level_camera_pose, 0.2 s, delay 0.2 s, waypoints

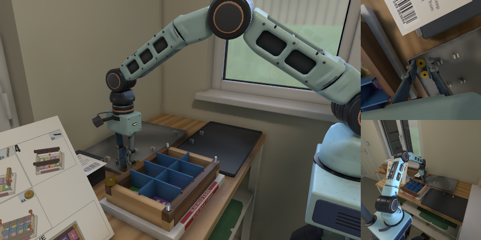R -167 425 722, 0 100 -1, -80 1 60, 27. Base. Camera 1237, 1 35 94, 100 -2 0
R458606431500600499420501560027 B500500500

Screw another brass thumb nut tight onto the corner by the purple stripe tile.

R461586428500600499419500559022
